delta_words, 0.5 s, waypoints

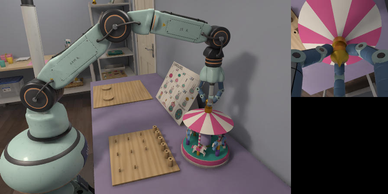R 242 351 686, -1 100 0, 71 1 -71, 25, tips 0 -20 146, 18 10 146, -17 10 146. Base. Camera 616, -2 42 91, 100 5 0

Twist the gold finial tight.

R right 0 cw 64 close 15t500507497i492496496m509495496
